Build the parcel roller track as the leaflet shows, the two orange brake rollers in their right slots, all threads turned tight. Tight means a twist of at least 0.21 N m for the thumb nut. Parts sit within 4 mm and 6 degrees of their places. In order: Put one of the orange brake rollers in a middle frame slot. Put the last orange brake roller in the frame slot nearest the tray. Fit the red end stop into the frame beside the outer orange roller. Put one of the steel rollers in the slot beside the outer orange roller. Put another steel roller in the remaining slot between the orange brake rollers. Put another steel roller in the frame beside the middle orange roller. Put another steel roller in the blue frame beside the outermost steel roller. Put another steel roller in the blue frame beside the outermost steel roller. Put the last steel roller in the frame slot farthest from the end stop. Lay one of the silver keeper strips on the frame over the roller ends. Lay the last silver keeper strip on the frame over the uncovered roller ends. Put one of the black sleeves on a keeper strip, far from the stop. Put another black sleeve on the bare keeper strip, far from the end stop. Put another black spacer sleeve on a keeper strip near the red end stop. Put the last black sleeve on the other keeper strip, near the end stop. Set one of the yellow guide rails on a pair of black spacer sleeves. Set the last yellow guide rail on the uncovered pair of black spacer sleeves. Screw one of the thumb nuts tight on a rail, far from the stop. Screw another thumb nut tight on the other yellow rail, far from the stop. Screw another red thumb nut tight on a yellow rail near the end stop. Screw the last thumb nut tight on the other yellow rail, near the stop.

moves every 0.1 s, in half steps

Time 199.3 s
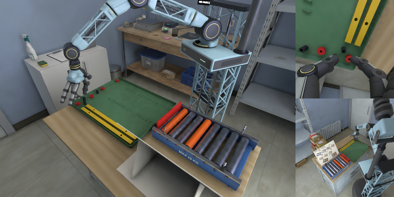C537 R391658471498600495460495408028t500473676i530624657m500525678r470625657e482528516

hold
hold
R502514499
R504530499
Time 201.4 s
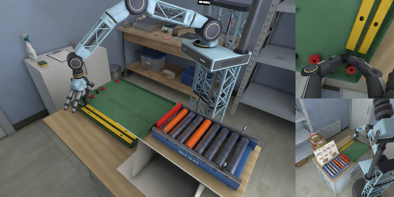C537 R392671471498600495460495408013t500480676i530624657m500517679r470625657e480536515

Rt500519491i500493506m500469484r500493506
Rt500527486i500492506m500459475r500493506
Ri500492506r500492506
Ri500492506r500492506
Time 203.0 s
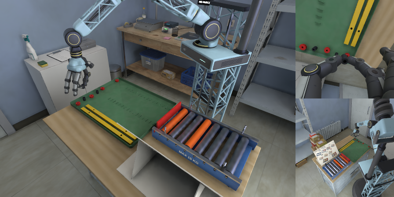C537 R401636468497600495461494408009t500482675i530596675m500515678r470599675e490512518

R618466458i500499501r500499500
R627488454
R629500454500502498500
R631500455r500497501
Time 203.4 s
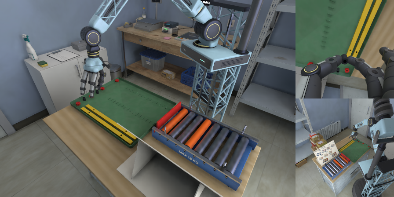C537 R428634458497600495460494409009t500482675i530595676m500515678r470597675e504495514

R631500455
R629500454
R629500454
R631498455
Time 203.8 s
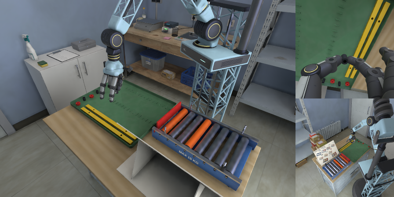C537 R453634449497600495460494409009t500482675i530595676m500515678r470595676e517484508

R631498455
R629500454
R629500454500502498500
R629500454
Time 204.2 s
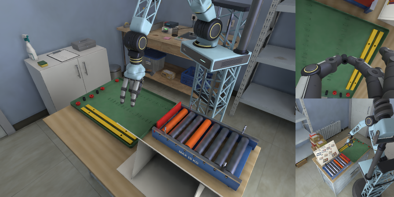C537 R481634439497600495459494409009t500482675i530595676m500515678r470595676e531476501

R629500456
R627500456
R629498454
R631500455
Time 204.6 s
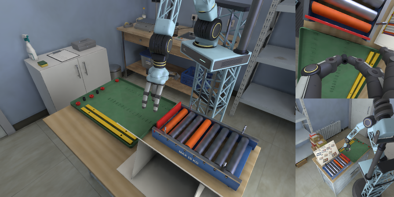C537 R513634428497600496459495409009t500482675i530595676m500515678r470595676e545471493

R629500454
R627500454499502498500
R629500454
R629498456
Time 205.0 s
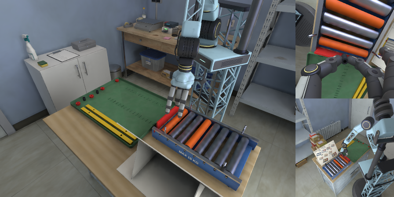C537 R542634418497600495458495410009t500482675i530595676m500515678r470595676e559469486

R629498454
R629500454
R629500454
R629500454
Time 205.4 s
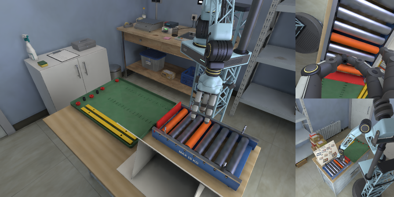C537 R570634408497600495458495410009t500482675i530595676m500515678r470595676e573469479

R629500456
R629500456500502500500
R629498454
R627500456
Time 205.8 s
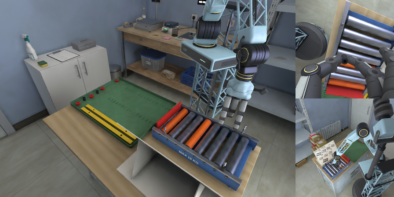C537 R595634400497600496457495410009t500482675i530595676m500515678r470595676e587472472

R611504462
R593510468499500498500
R564522477
R536528487
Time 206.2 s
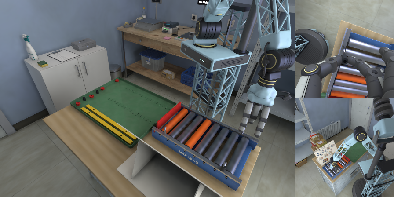C537 R615636393497600496457495410009t500482675i530595676m500515678r470595676e598476465

R516520496
hold
hold
hold
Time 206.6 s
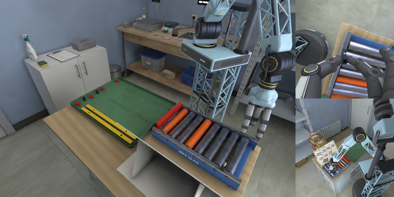C537 R617639392498600495457495410009t500482675i530595676m500515678r470595676e599477463

R498506501496500501500
R495510503493500502500
R493512502495500503500
R492512500
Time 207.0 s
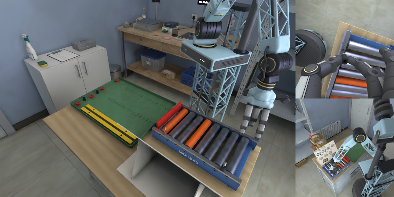C537 R616641392496600492457491410009t500482675i530595676m500515678r470595676e601478463

R491512502
R493510502
R497508503
R500506500
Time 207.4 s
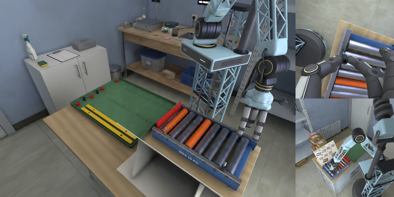C537 R615643393496600492457491410009t500482675i530595676m500515678r470595676e601479462

R502504500
Rm500459475
hold
hold
R498508500
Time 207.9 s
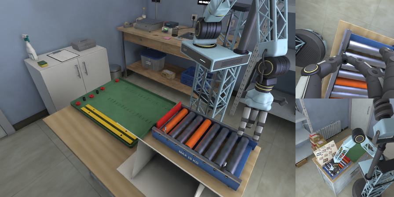C537 R615644393496600492457491410009t500482675i530595676m500515678r470595676e601479461

R500520500
R500524500
R500522500
R500512502
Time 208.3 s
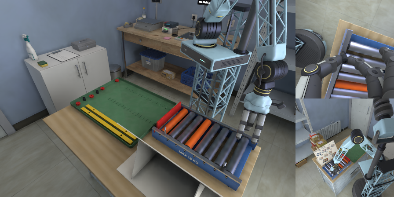C537 R615648392496600492457491410009t500482675i530595676m500515678r470595676e602482458

hold
hold
R500514500
R500528500
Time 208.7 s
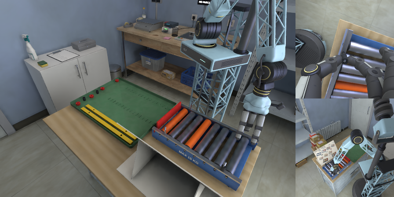C537 R615650392496600492457491410009t500482675i530595676m500515678r470595676e602482457

R502534500
R502528500
R500516502
hold
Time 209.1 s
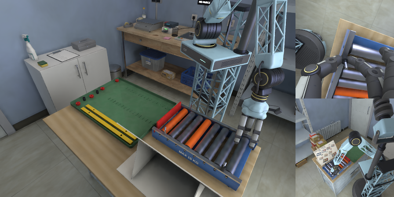C537 R615656393496600492457491410009t500482675i530595676m500515678r470595676e603486454

hold
Rt500519492m500467483
Rt500506498m500488496
Rt500499500m500500501
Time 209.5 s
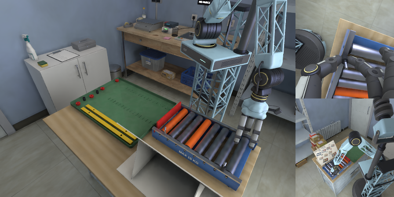C537 R615656393496600492457491410011t500481675i530595676m500516678r470595676e603486454

Rm500501500
Rt500500499
Rt500500499m500500499
Rt500498500m500501499
Rt500498500m500501499
hold
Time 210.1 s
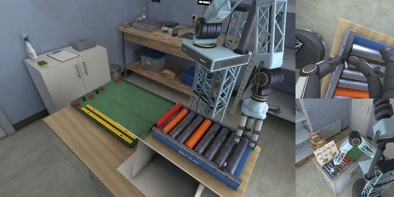C537 R615656393496600492457491410016t500479675i530595676m500518678r470595676e603486454

R500496500t500495500i500507497m500505500r500507497
R500490500i500518490m500506500r500516491
R500476502t500496501i500520488r500517490
R501458504i500518488r500516490
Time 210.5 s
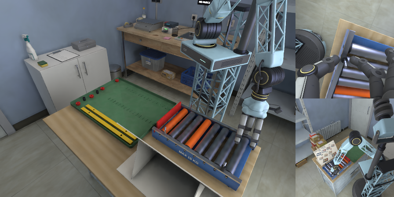C537 R615653392496600492457491410025t500475675i530609668m500523678r470608669e603484455

R503440505i500513490r500514490
R498428508i500509493r500511491
R471426515i500506495r500507494
R440434524r500504496
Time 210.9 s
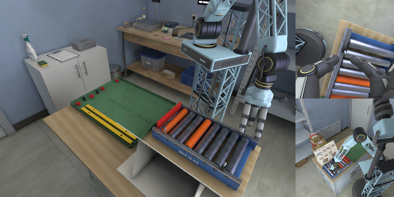C537 R613639395496600491457491410027t500473676i530623658m500524678r470622659e599475466

R409460535
R388486544
R377500547
R374500549502500499500r500501500
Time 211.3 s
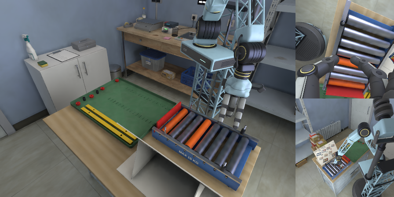C537 R590634403496600492457491410027t500473676i530624657m500524678r470624657e587470475

R376498549
R379500548502498500500
R379502548
R377500547
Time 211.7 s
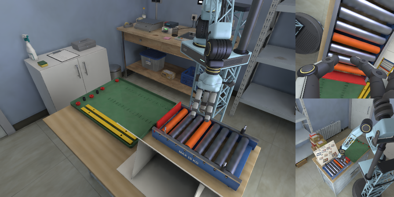C537 R567634412497600492458492410027t500473676i530624657m500524678r470625657e572468482

R376498549
R378500550
R379500548502500500500
R377500547
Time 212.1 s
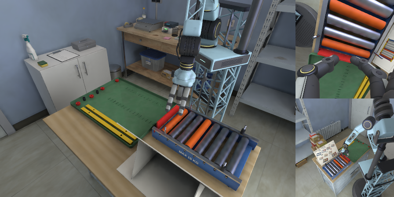C537 R537634424497600493458492409027t500473676i530624657m500524678r470625657e558468489

R376500549
R379500548
R379500548e435512537
R379500548
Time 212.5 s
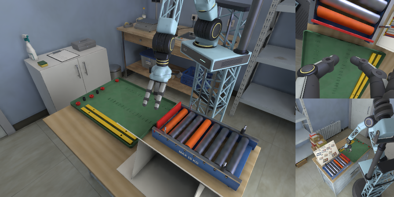C537 R510634434497600493458493409027t500473676i530624657m500524678r470625657e544470497

R376500549502498500500
R379500548
R377500547
R379500548
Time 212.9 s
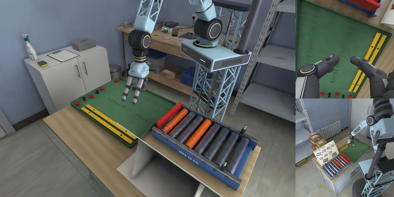C537 R487634443498600494459494409027t500473676i530624657m500524678r470625657e531474505

R379500548
R379500548
R377500547
R377500547
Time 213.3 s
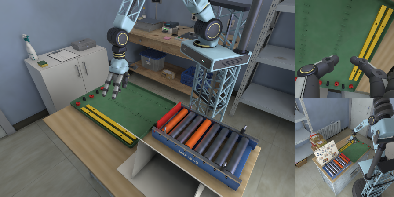C537 R456634455498600494459494409027t500473676i530624657m500524678r470625657e518481513

R379500548
R379500548502498500500
R379500548
R377500547
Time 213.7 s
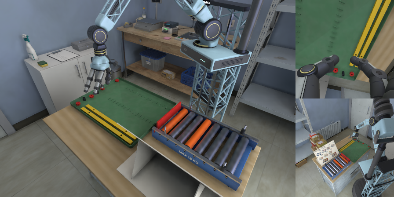C537 R430634465499600495460495408027t500473676i530624657m500524678r470625657e505491519

R377500547
R379502548
R381506546
R386512543
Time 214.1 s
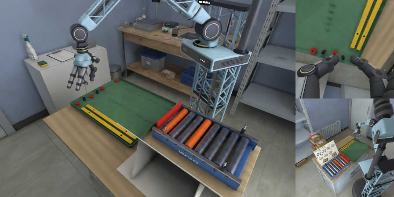C537 R403634476499600495460495408027t500473676i530624657m500524678r470625657e493506524

R409538535
R436568525501498502500
R468584513
R491582502
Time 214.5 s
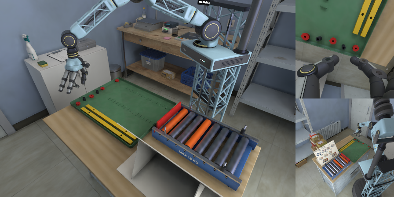C537 R388644481499600495461495408027t500473676i530624657m500524678r470625657e483523524

R500566498
R502550499
R502528500
hold
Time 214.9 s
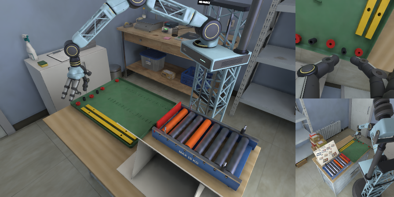C537 R388657481498600496461495408027t500473676i530624657m500524678r470625657e481529523

hold
hold
hold
R500514498
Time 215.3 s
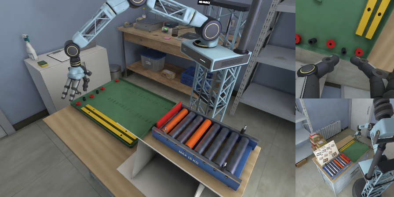C537 R388658482498600495461495408027t500473676i530624657m500524678r470625657e481528523

R500528498
R498538500
R498538500
R500534500
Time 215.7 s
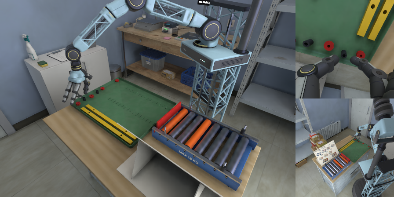C537 R388665481498600495461495408027t500473676i530624657m500524678r470625657e479533522

R500530498
R502526500
R500522500
R500512500
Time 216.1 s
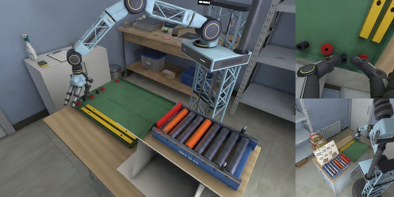C537 R388671481498600495461495408027t500473676i530624657m500524678r470625657e478537522

hold
hold
Rt500502500m500499500
Rt500505500m500496500
hold
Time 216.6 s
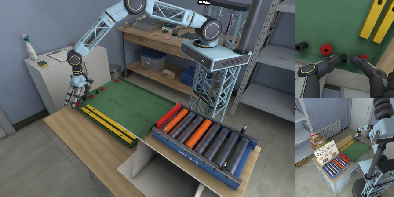C537 R388671481498600495461495408025t500475676i530624657m500523678r470625657e478537522

Rt500505500m500496500
Rt500505500m500496500
Rt500505500m500496500
Rt500505500m500496500
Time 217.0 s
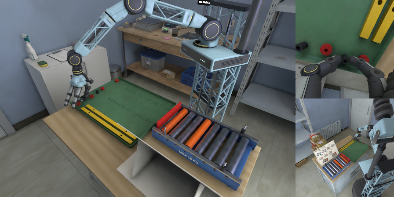C537 R388671481498600495461495408015t500480676i530624657m500519678r470625657e478537522

Rt500504499m500494498
Rt500513494i500495505m500478490r500497503
Rt500523489i500493506m500464481r500493506
Rt500526487i500493506m500461478r500491508
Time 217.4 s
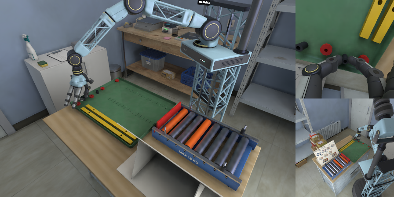C537 R388671481498600495461495408010t500483675i530621660m500517677r470622659e478537522

Rt500526487i500492506m500461478r500492506
Ri500492506r500492506
Ri500492506r500493505
Ri500492505
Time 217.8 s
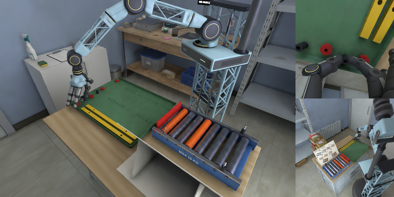C537 R388671481498600495461495408010t500483675i530612668m500516677r470608670e478537522

R500496500i500492505
R500478500
R500454500i500493504r500502499
R500426500
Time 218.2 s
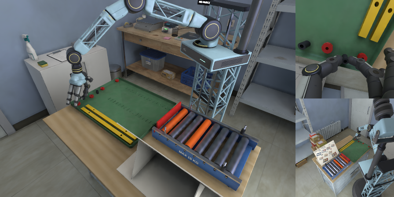C537 R388666481498600495461495408010t500483675i530603673m500516677r470606672e479534522

R502406500
R505386497
R515378489500498500500i500498501
R548398467500494498500
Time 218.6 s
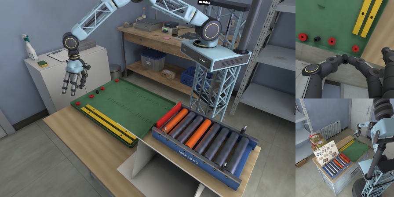C537 R389643480497600495461494408010t500483675i530600675m500516677r470608670e485519524

R580430446500490498500e547422493
R600464430500486498500
R609488427500484498500
R612500425500484498500
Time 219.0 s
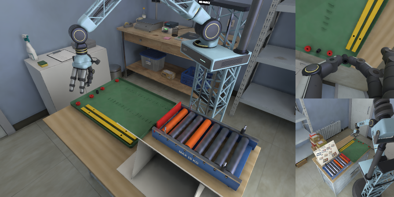C537 R409634467498600495470495405010t500483675i530599675m500516677r470608670e495503520

R612500423500484498500
R612498423500484498500
R612500423499484498500
R612500425499484498500
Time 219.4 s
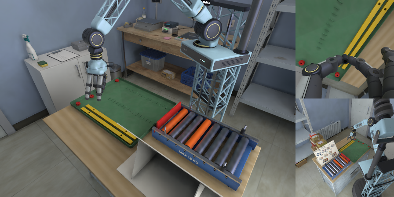C537 R434634450499600495482495402010t500483675i530599675m500516677r470608670e505494513

R611498427500484500500
R612498423500484500500
R614500424500484498500
R612500425500484498500
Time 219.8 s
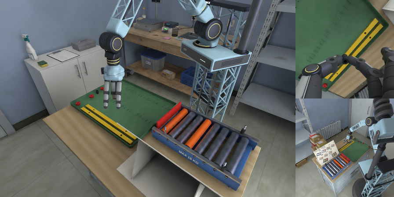C537 R459634433499600495494495400010t500483675i530599675m500516677r470608670e514488504

R612500425500484498500
R612500425500484498500
R610500425500484500500
R612500425500484500500
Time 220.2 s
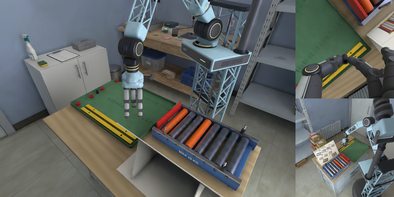C537 R483634417500600495506495400010t500483675i530599675m500516677r470608670e523485494

R612498423499484498500
R612500425499484498500
R607500428500484500500
R597504436500486500500
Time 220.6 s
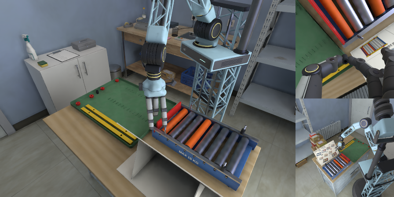C537 R507634401501600495518495402010t500483675i530599675m500516677r470608670e532484484

R580510444498488500500
R552522464499492498500
R532528479
R515518491
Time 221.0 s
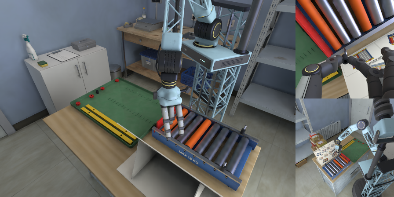C537 R520638392502600495524495403010t500483675i530599675m500516677r470608670e535487476

R504506499
hold
hold
R496504499
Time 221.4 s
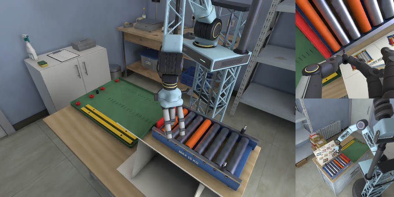C537 R521639392502600495524495403010t500483675i530599675m500516677r470608670e535487476

R492510500
R490514499
R492514498500500502500
R495512497
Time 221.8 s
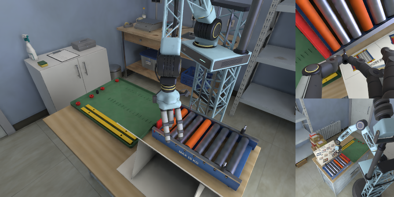C537 R519642391501600495524495403010t500483675i530599675m500516677r470608670e534489474

R494510499
R496508501
R500506502
hold
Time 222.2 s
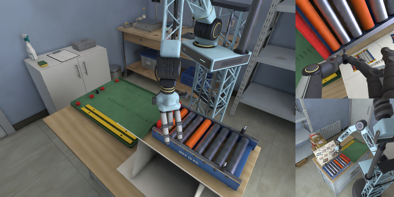C537 R518643391501600495524494403010t500483675i530599675m500516677r470608670e533490473

hold
hold
R500510500
R500520500
